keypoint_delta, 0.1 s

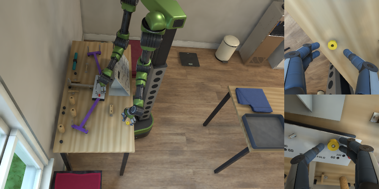R -116 1580 1142, 0 100 -2, 31 -2 -95, 36, tips 0 -27 146, 12 26 146, -12 26 147. L 122 1591 859, 5 100 -3, -81 5 59, 58, tips 0 38 145, 12 -37 147, -12 -37 147. Base. Camera 2446, 12 81 58, 99 -15 0

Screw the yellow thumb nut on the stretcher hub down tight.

R499501499483501499518501506t500500500i500500501m500500500 L500500500496500502503500497t500501500i500500500m500500500 B500500500
